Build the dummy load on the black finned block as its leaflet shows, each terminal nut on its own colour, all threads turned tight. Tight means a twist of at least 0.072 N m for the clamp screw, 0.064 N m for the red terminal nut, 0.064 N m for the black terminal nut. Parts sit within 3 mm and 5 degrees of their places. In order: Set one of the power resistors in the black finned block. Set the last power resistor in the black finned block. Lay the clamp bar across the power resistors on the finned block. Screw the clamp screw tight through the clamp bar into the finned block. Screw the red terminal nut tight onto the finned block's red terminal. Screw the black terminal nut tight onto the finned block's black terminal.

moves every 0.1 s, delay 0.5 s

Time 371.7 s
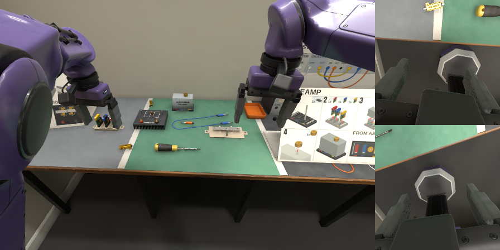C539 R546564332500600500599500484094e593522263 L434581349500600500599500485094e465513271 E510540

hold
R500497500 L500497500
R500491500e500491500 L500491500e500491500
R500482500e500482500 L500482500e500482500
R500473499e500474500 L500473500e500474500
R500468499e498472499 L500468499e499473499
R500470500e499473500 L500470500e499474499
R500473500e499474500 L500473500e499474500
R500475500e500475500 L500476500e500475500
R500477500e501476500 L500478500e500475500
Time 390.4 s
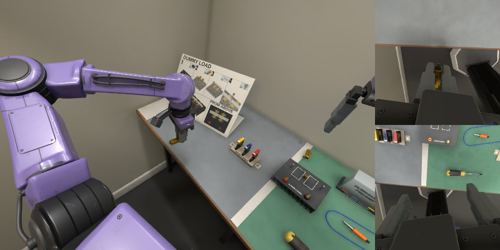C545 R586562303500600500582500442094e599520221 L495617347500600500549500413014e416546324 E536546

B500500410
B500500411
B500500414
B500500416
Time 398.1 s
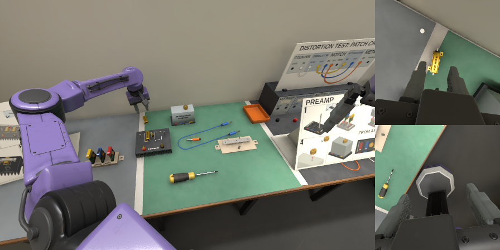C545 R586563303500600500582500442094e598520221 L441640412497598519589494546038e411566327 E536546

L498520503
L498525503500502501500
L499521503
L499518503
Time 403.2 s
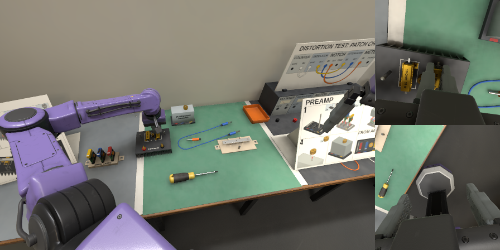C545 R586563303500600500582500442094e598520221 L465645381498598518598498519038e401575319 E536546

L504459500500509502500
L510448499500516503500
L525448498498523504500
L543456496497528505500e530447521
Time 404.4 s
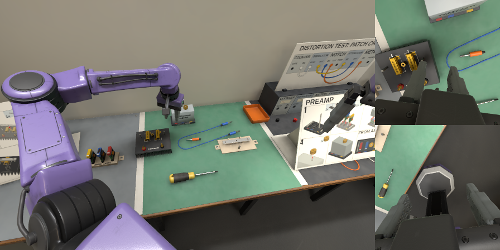C545 R586562303500600500582500442094e598520221 L494620379498599513593507464038e420551330 E536546

L573500493496525500500e566510506
L573501493496526500500e567515502
L571509494496527500500
L567518494496529499500
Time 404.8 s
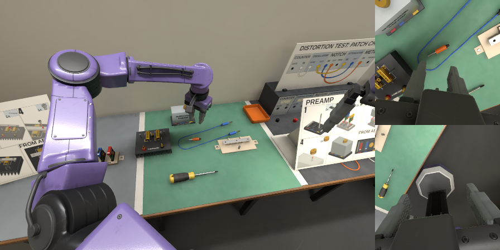C545 R586563303500600500582500442094e598520221 L517620376498600508579506439038e444547337 E536546

L554535496497529499500
L538547498499528499500
L520548500500522499500
L509538501501515499500e511527500
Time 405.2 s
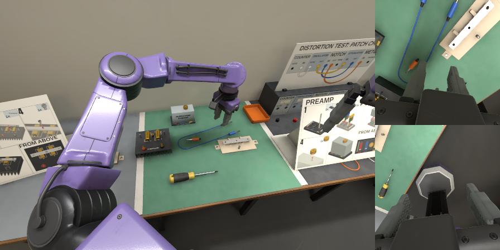C545 R586562303500600500582500442094e598520221 L543621374499600503555503417038e469551338 E536546

L502522502501507499500e502515501
hold
hold
hold
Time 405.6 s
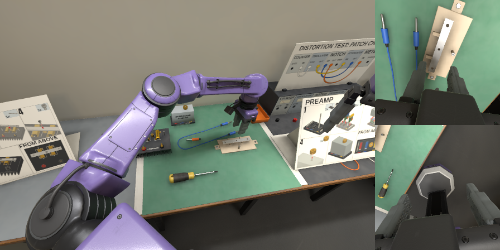C545 R586563303500600500582500442094e598520221 L559635372499600499524499403038e485564336 E536546

hold
hold
hold
hold
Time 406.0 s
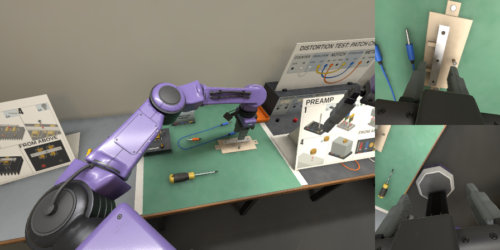C545 R586562303500600500582500442094e598520221 L560640373500600500518500402038e486567336 E536546

L499500500
hold
hold
L500500501
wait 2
L500510499500500500492
L500519498
L499524498
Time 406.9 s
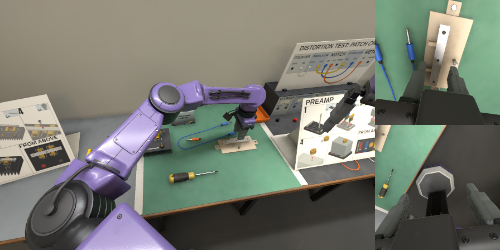C545 R586562303500600500582500442094e598520221 L559641373500600500518500402038e486567336 E536546

L500521500
L499518500
L500515500
L500509500
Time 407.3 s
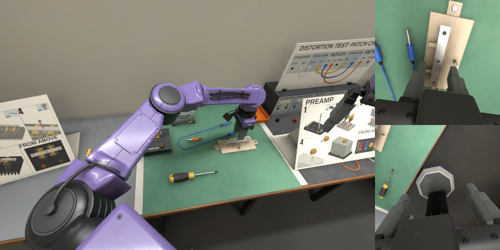C545 R586562303500600500582500442094e598520221 L559645373500600500518500402030e487569336 E536546

L500504500
hold
hold
hold
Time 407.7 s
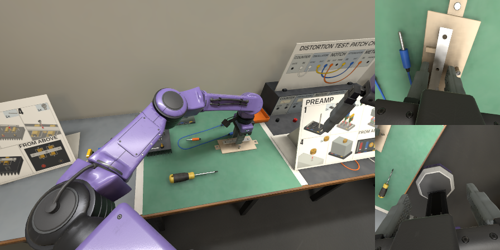C545 R586562303500600500582500442094e598520221 L559650373500600500518500402030e488572336 E536546

L500500500500500500470
hold
hold
hold
L500493500
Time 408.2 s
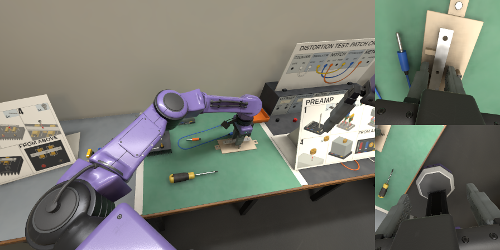C545 R586562303500600500582500442094e598520221 L559652373500600500518500402030e488572336 E536546

L499482500
L498465500e491483503
L496449500e488475503
L489439500e480469504
L477435501e470463505
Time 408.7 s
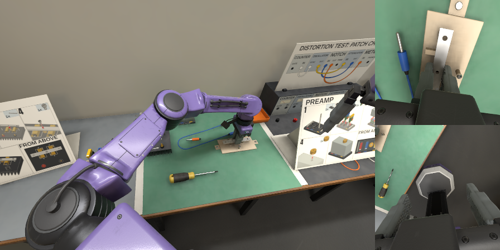C545 R586562303500600500582500442094e598520221 L559650373500600500518500402017e488572336 E536546

L459446501e454465508
L442463502e439474510
L428482502
L422494503
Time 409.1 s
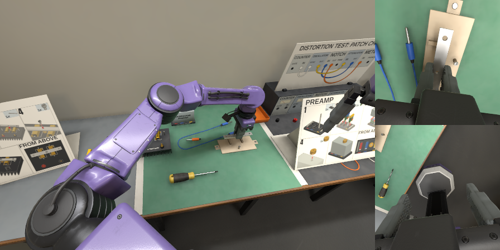C545 R586563303500600500582500442094e598520221 L558636373500600500518500402017e483564337 E536546

L421499503
L422501502e427505494
L422501502e428511489
L421501502e429517484
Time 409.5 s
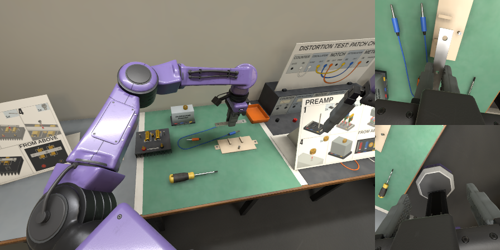C545 R586563303500600500582500442094e598520221 L537620373501600501518501402017e463554340 E536546

L421500502
L421501502
L422503502
L422506502
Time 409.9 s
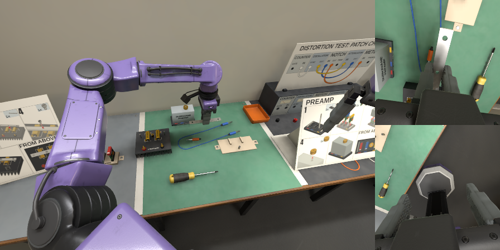C545 R586562303500600500582500442094e598520221 L512620374501600501518500402017e437554338 E536546

L429517502
L439534502
L457545501
L474544501
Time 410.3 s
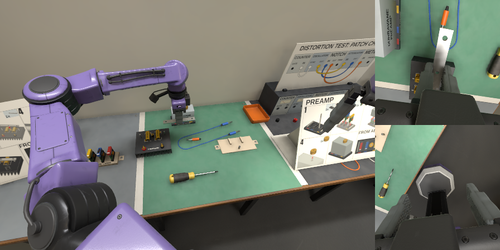C545 R586562303500600500582500442094e598520221 L485620374501600500518500402017e414563329 E536546

L489532500
hold
hold
hold
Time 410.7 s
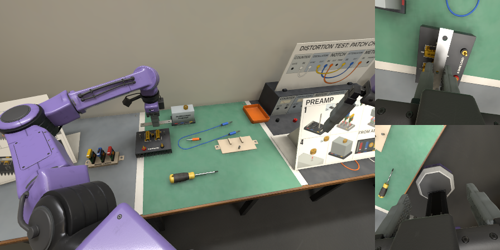C545 R586562303500600500582500442094e599520221 L462632375501600500518500402017e400576318 E536546

L500500500
hold
L500502500500499500500
L499506500
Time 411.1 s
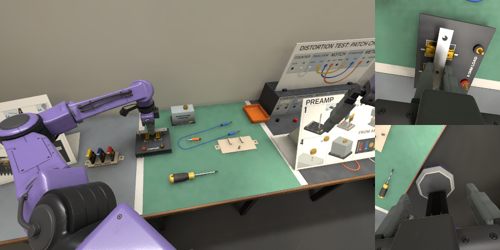C545 R586562303500600500582500442094e598520221 L460638375500600500518500402017e399578317 E536546

L499509500
L499509500
L500508500
L500509500
L500508500
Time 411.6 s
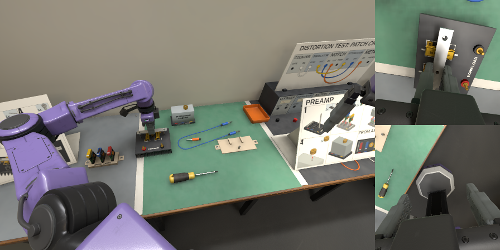C545 R586562303500600500582500442094e598520221 L459639375500600500519500402017e399578317 E536546

L500505500
hold
hold
hold
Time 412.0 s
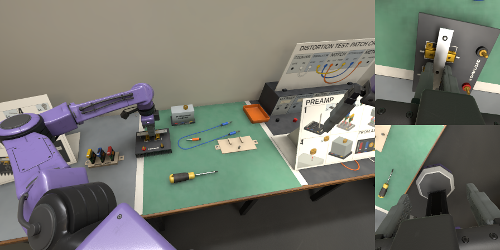C545 R586562303500600500582500442094e598520221 L459642375500600500519500402017e399578317 E536546

L500502500500500500521
hold
hold
hold
L500493499500499500500
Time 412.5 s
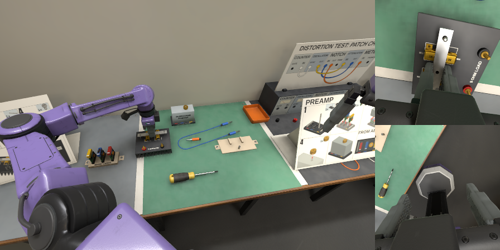C545 R586562303500600500582500442094e598520221 L459643375500600500519500402017e399578317 E536546

L500482499500498500500
L503466499500493500500
L508451499500487500500
L522447498500479500500
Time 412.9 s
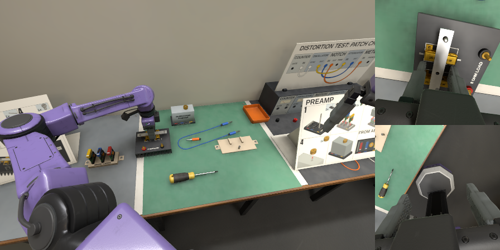C545 R586562303500600500582500442094e598520221 L459643375500600500519500402038e399578317 E536546

L541454495500474500500
L559470493500471500500
L570484492500472500500e542462532
L574495491500473500500
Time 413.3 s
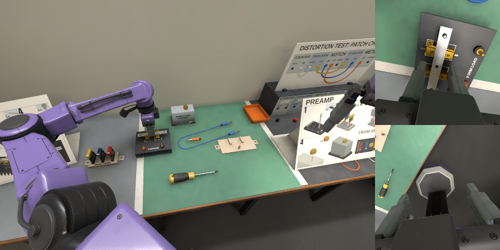C545 R586562303500600500582500442094e598520221 L461631375500600500529500404038e399577317 E536546

L575500491499474500500
L575501491500475499500
L576500491500475499500
L576500490500475499500e566478515
